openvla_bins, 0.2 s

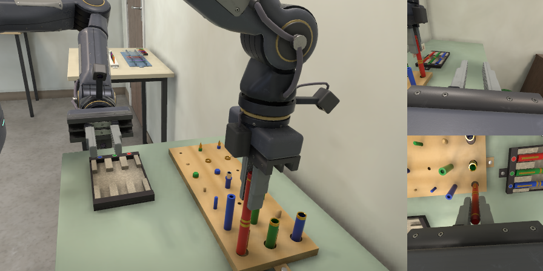R 69 88 444, -6 90 43, 36 42 -83, 13. L -157 19 492, 35 43 -83, -93 10 -35, 26. Base. Camera 374, 6 -90 -43

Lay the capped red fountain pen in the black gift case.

129 106 117 128 126 127 0 128 128 128 128 128 128 61 128 128 128
